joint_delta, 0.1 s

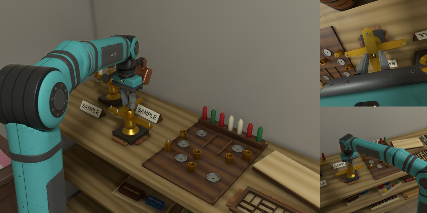R joints -32 5 100 0 75 27, 603 339 142, 0 0 -100, -10 100 0, 28. Camera -79 -537 782, 60 62 -51, 71 -70 -2

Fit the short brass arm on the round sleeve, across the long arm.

R500502508500490500473
